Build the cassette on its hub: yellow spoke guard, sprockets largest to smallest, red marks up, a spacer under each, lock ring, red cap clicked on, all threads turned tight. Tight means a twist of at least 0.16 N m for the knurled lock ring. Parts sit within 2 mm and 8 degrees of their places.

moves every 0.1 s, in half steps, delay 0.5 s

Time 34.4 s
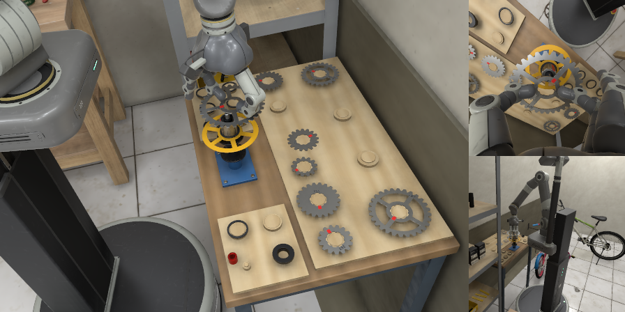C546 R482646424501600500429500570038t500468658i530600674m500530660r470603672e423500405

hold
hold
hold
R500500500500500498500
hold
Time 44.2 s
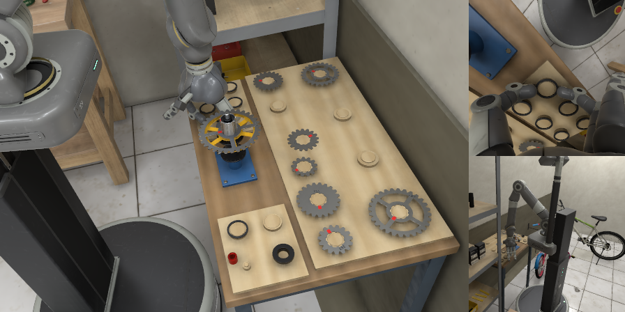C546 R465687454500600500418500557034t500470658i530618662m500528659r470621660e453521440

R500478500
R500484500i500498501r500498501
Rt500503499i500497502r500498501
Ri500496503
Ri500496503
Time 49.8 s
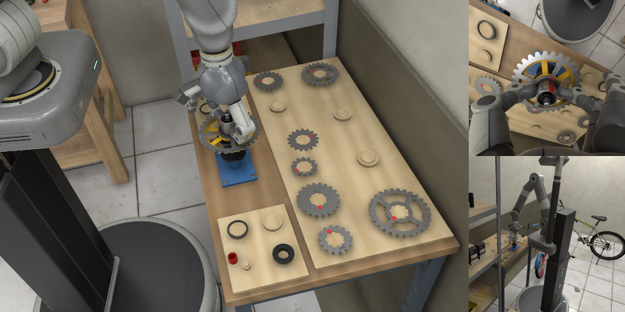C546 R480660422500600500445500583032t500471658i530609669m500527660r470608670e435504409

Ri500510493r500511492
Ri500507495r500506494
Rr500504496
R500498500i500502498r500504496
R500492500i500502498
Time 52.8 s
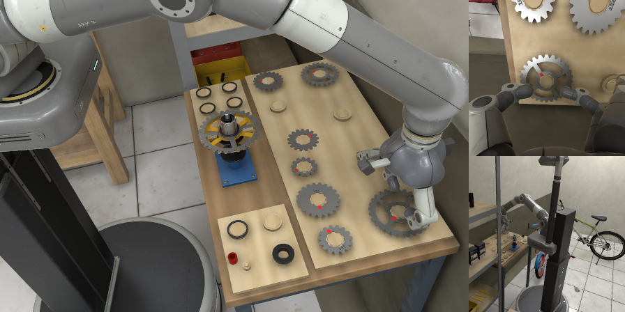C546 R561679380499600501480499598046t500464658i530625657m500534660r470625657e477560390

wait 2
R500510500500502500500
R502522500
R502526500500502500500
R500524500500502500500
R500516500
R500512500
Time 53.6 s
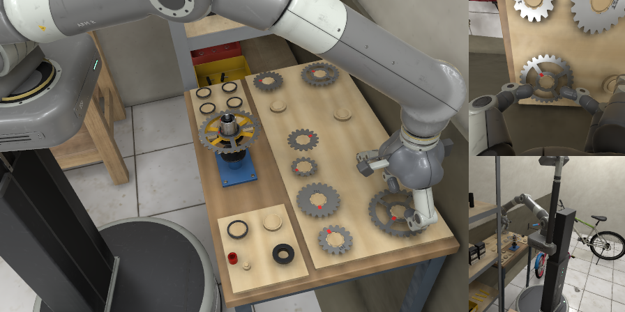C546 R561680380500600500480500598046t500464658i530625657m500534660r470625657e477560390

R500506500
R500502500
R500500500
Rt500503500m500496500
Rm500495500
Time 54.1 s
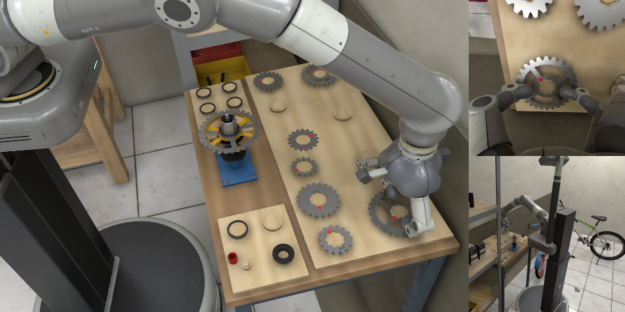C546 R562686380500600500482500598046t500464658i530625657m500534660r470625657e478565390

Rt500503500
Rm500500501
Rt500503499i500498502m500498499r500497502
Rt500504499i500493506m500496498r500493506
Rr500493506
R500494500t500504499i500492506m500496499r500492506
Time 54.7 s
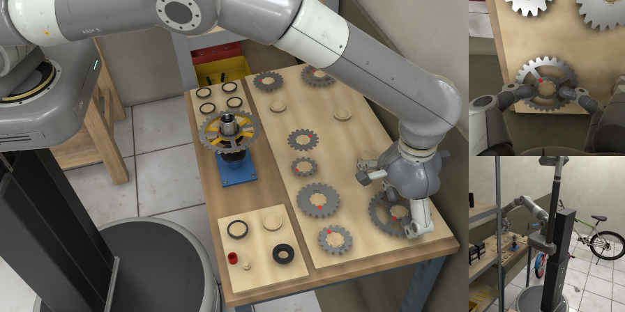C546 R562687380500600500482500598042t500466658i530625657m500531660r470625657e478565390

R500488500i500492506r500492506
R500478500i500492506r500492506
R500474500i500492505r500492505
R500472500i500492505r500492505
R498476500i500493504r500492505
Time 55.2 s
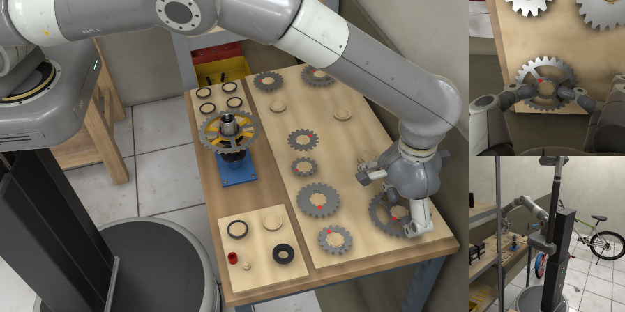C546 R562686380500600500482500598038t500467658i530619662m500530659r470619662e478565390

R498486500i500492504r500492504
R500496500
hold
hold
R494488503500502500500
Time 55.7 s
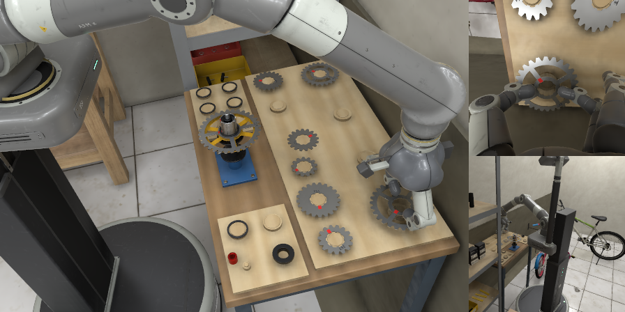C546 R562680380500600500482500598038t500468658i530607670m500530660r470607670e477561390

R485476508500504500500
R464466518500508500500
R436460529500512500500
R415452541500516500500
R398446549500520502500
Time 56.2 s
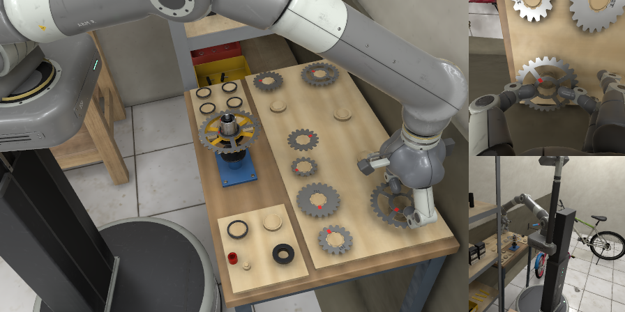C546 R562679380500600500482500598038t500468658i530600673m500530660r470600673e477560390

R392448552502522502500
R392450552502522502500
R392450552500522502500e431414543
R391450554500522502500e426422546
R391450554502522504500
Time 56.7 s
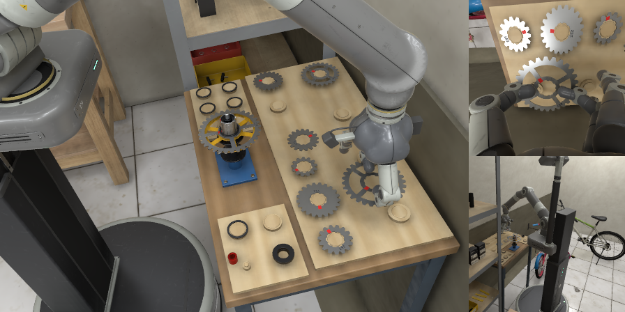C546 R546668388501600500493500600038t500468658i530600673m500530660r470600673e469541393

R390452552502522504500
R391454554502524502500
R393458557500524502500
R401474557500524504500
R416496553502522504500
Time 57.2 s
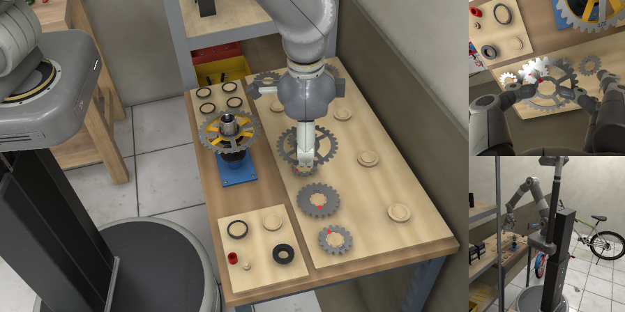C546 R515654403501600500515500599038t500468658i530600673m500530660r470600673e449515403

R443520538502516502500
R469536523502508502500
R487534511
R496524504
hold
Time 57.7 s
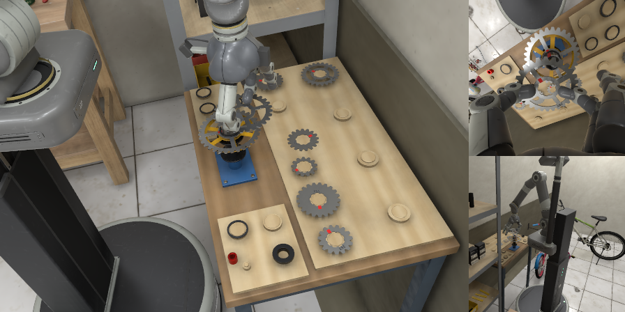C546 R486644418501600499537500593038t500468658i530600673m500530660r470600673e425499413

R500502500
hold
hold
hold
hold
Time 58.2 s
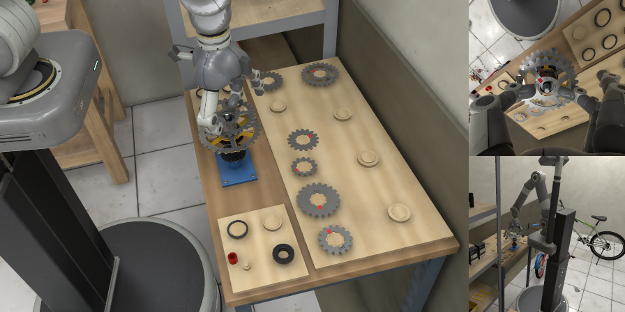C546 R480652422500600500543500591038t500468658i530600673m500530660r470600673e426500415

hold
R500500500500502500500
R500502500502502498500
R500504500
hold
R500502500
R500502500
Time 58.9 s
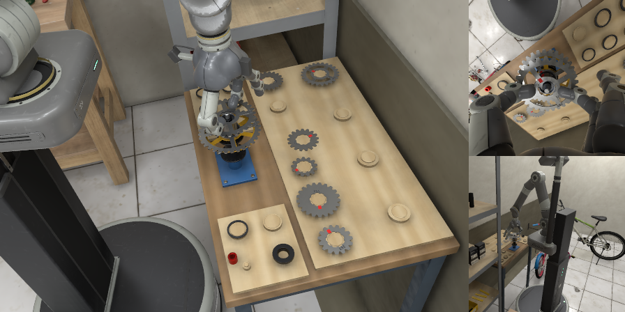C546 R480652422500600500543500591038t500468658i530600673m500530660r470600673e426500415

hold
hold
R500500502
hold
R498500500
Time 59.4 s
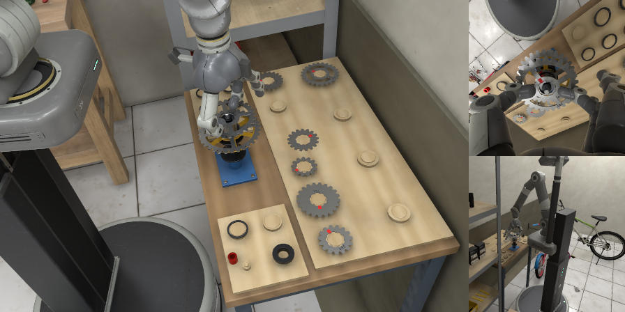C546 R480653422501600501543499590038t500468658i530600673m500530660r470600673e426500415

R498500498
R500500498
hold
hold
R500502500
R500504500
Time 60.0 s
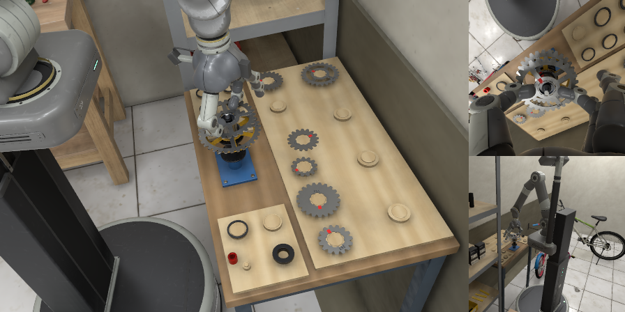C546 R480653423501600501543499590038t500468658i530600673m500530660r470600673e427500415

R500506500
R500508500
R500510500
R500510500
R500510500
R500510500
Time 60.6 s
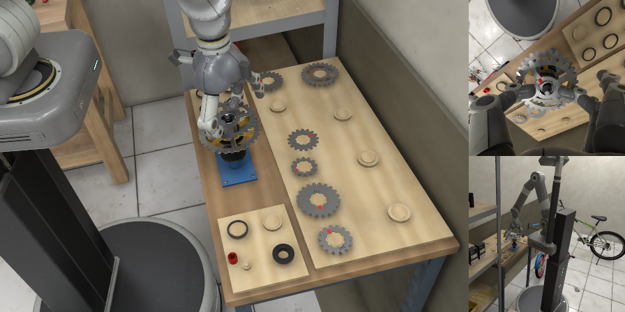C546 R480654422501600501543499590038t500468658i530600673m500530660r470600673e427501415

R500510500
R500510500
R500510500
R500510500
R500508500
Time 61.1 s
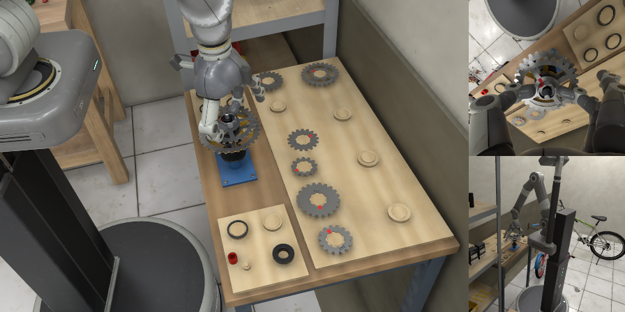C546 R480657422501600501543499590038t500468658i530600673m500530660r470600673e430502415

R500506500
hold
hold
hold
Rt500502499m500498499
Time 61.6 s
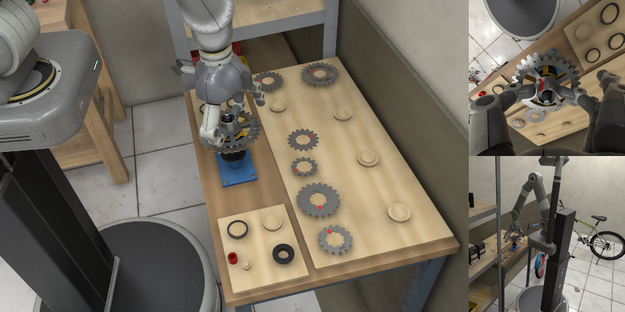C546 R480660422501600501543499590038t500468658i530600673m500530660r470600673e433503415

Rt500501500m500499500
Rt500498500m500502500
Rt500497500m500503500
Rt500496500m500504500
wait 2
Rt500498500i500509495r500509495
Ri500516490r500514492
Ri500519488r500515490
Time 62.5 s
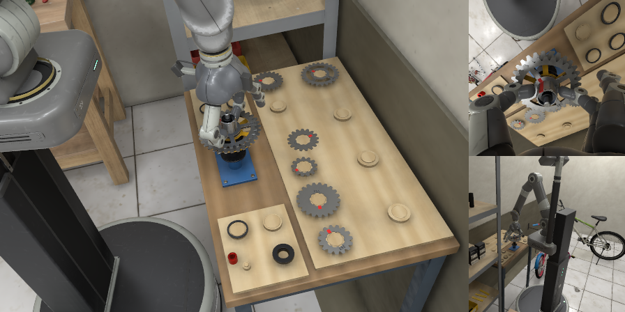C546 R480660422501600501543499590041t500467658i530600673m500532660r470600673e433504415

Ri500515489r500513491
Ri500509493r500511492
R500492500i500506495r500507495
R500482500498500502500r500506496
R507468495498504502500r500504497
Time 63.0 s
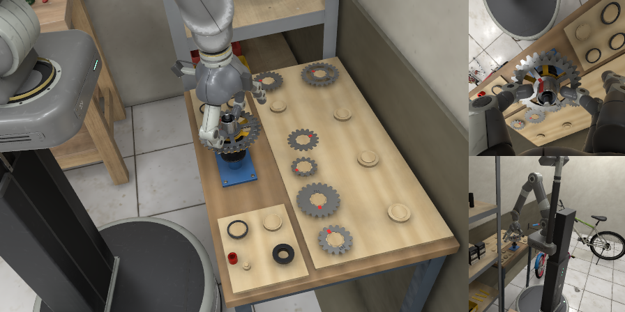C546 R480660422501600501543499590046t500464658i530611667m500534660r470609668e433504415

R518456484498510502500
R525466456500520500500
R531496423500532500500
R525526400500536502500
R514544393500532500500
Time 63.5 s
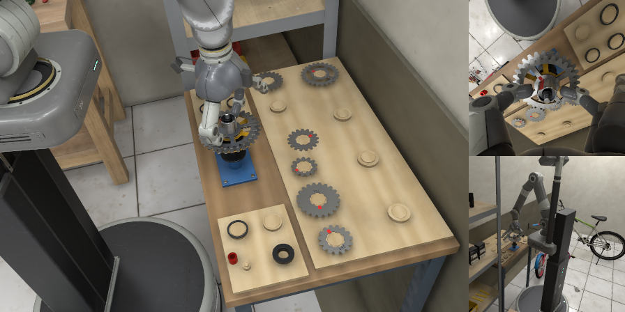C546 R480657422500600500543500590046t500464658i530624657m500534660r470623658e432503415

R500554395500526498500
R491558398500516500500
R486560410498504500500
R480560427498488498500
R477556449498482498500
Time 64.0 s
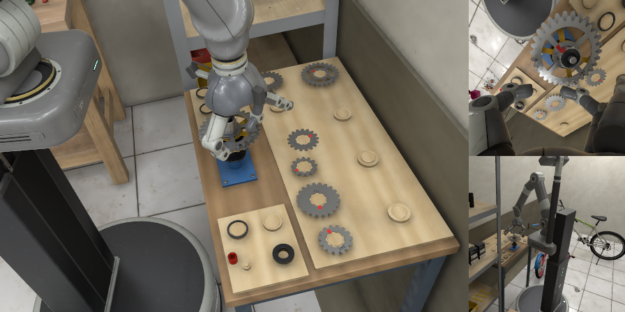C546 R487656404499600500565500576046t500464658i530625657m500534660r470625657e432503410

R482548466498484500500
R490538481498488500500
R497526494
R500514500
hold
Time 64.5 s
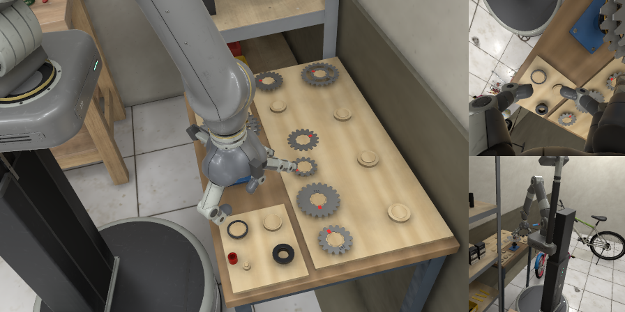C546 R483672380500600501568500574046t500464658i530625657m500534660r470625657e442512394

R500500500
hold
hold
hold
hold
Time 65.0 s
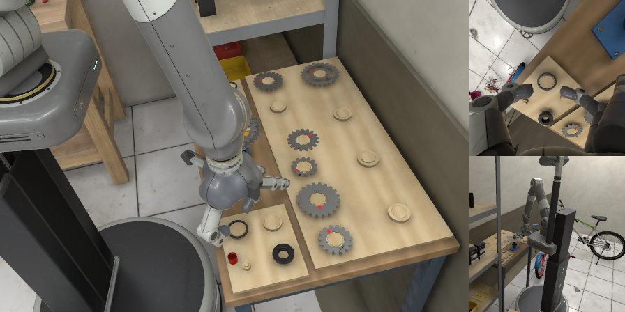C546 R481680376500600500562500578046t500464658i530625657m500534660r470625657e448519388

hold
R500510500
R500522500500502500500
R500526500
R500524500
R500518500
R500512500
R500506500
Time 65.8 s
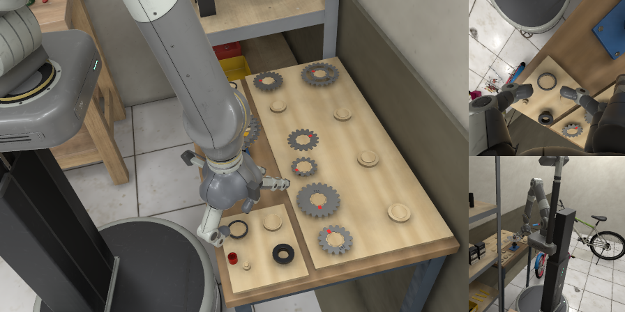C546 R481681376500600500563500578046t500464658i530625657m500534660r470625657e448519388

hold
hold
Rt500503500m500496500
R500502500t500510500m500495500
Rm500495500
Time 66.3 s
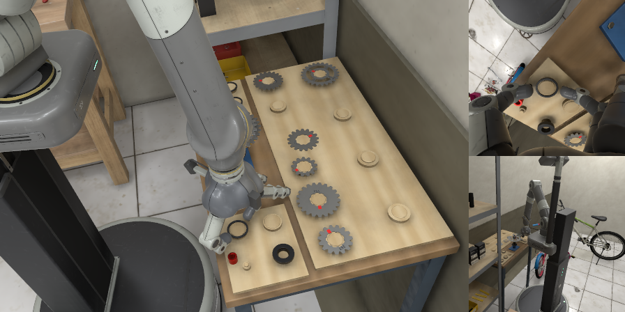C546 R481687376500600500563501577046t500464658i530625657m500534660r470625657e452523387

Rt500506500m500495500
Rt500499500m500499500
Rt500499499i500498502m500495498r500498501
R500500502t500500499i500493506m500494498r500495504
R500496500t500502499r500494505
R500492500t500503499i500492506r500492506
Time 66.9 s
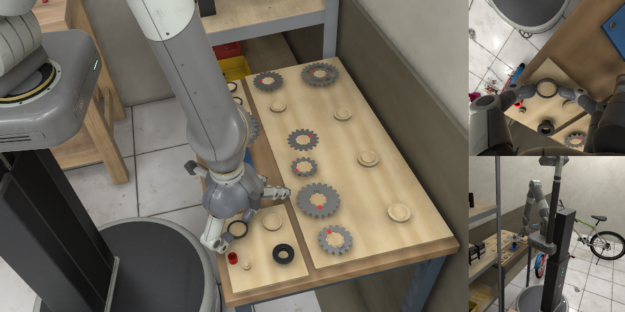C546 R481687376500600500563500577037t500470658i530625657m500530660r470625657e453524387

R500488500t500504499i500492506r500492506
R500482500i500492505r500492506
R500478500i500493505r500493505
R498476500i500495503m500496499
R500478500r500496502
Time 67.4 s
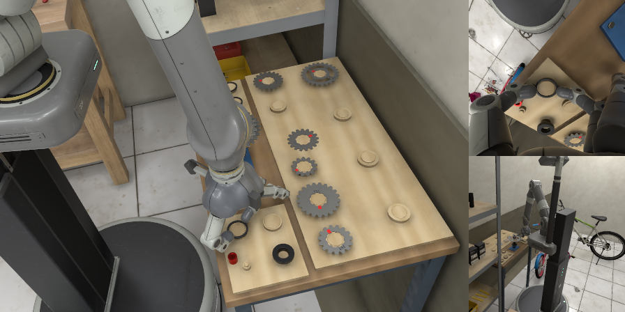C546 R481686376500600500563501577033t500470657i530619662m500527659r470620661e452523387

R500486500
R500492500
hold
hold
hold
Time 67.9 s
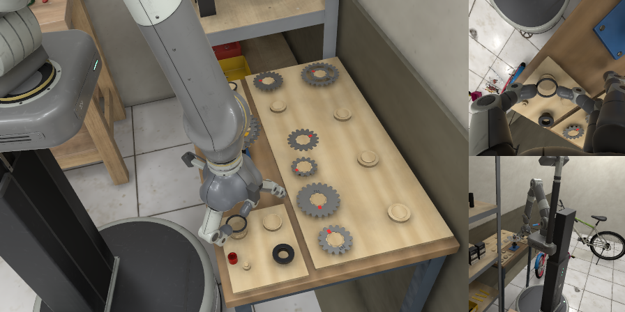C546 R481681376500600500563500577033t500471658i530609669m500527660r470610668e449520388

R502490500
R504474504502502500500
R512452515502508500500
R521434528500512500500
R529416547500510500500
R529408564500506500500
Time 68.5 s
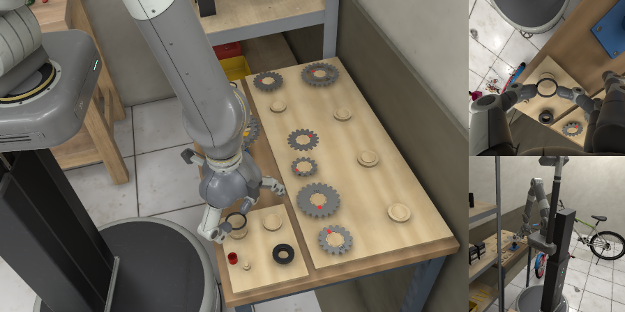C546 R481679376500600500563500577033t500471658i530608669m500527660r470608669e447518388

R513416582500490500500
R495430596500470502500
R480444604500452502500
R472458606500444502500
R471476595502446502500
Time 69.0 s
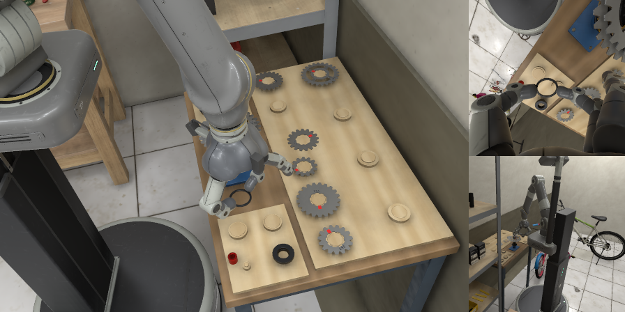C546 R486664383500600500568500573033t500471658i530608669m500527660r470608669e438509396

R475492584502452502500
R484518557502468500500
R493536531502484500500
R496536514
R500524502
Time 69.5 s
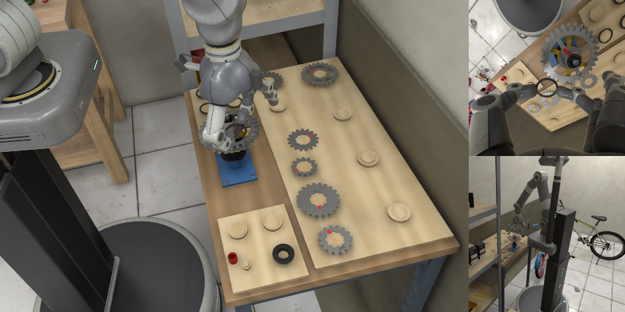C546 R484646409500600499543501590033t500471657i530608669m500527660r470608669e423499410

R498510500
hold
R500500500
hold
Rm500495498
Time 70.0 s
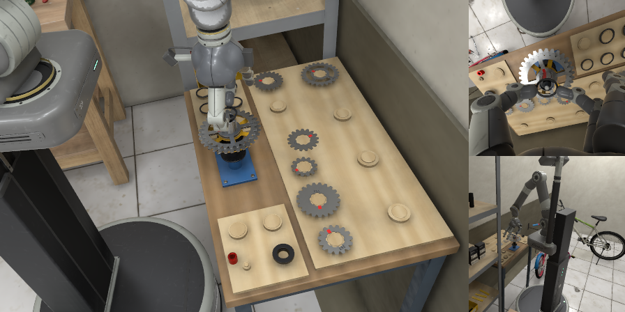C546 R480650422500600500518500598033t500471657i530608669m500527660r470608669e425500413

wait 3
R500502500
R500506500
R500510500
R500510500500498500500
R500510500
R500510500
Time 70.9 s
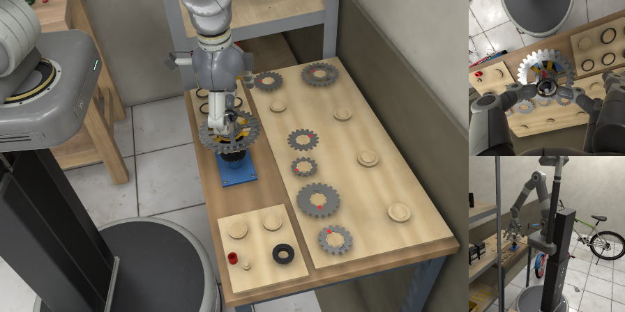C546 R480652422500600500518500598033t500471658i530608669m500527660r470608669e426500413

R500510500
R500510500
R500510498
R500510498t500503499i500498501m500494497r500499501
R500510500t500504499i500496503m500493497r500496503
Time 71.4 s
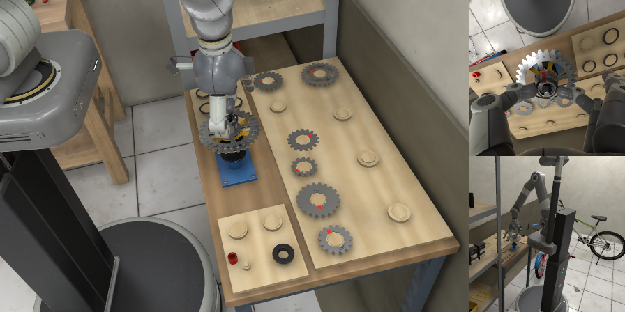C546 R480654422500600500517500599033t500471658i530608669m500527660r470608669e428501412

R500510500i500494504m500492497r500494504
R500510500t500505499i500493504r500492504
R500508500
Ri500495503r500494503
Rt500505498i500495502r500496502
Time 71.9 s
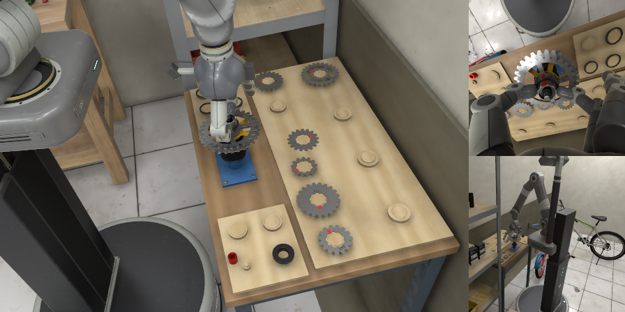C546 R480657422500600500517500599033t500471658i530607669m500527660r470608669e431502412

hold
hold
Rt500502499i500501500m500496498
Rt500500501i500503499m500499500r500501500
Rt500498500m500502500
